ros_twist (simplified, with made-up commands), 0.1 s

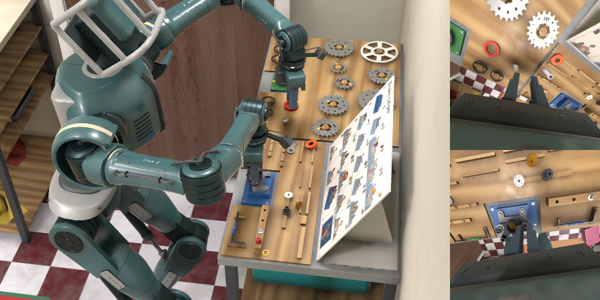R 401 -34 80, 0 0 -100, 8 -100 0, 9. L 467 242 112, -1 -1 -100, 33 -94 0, 24. Base. Camera 630 -1411 1428, -16 73 -67, 98 17 -5

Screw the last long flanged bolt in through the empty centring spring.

right_twist: {linear: {x: 0.000, y: 0.000, z: 0.000}, angular: {x: 0.00, y: 0.00, z: -0.16}}
right_gripper: {position: 0.000}
left_twist: {linear: {x: 0.000, y: 0.000, z: 0.000}, angular: {x: 0.00, y: 0.00, z: 0.00}}
left_gripper: {position: 0.024}
cmd_vel: {linear: {x: 0.000, y: 0.000}, angular: {z: 0.00}}
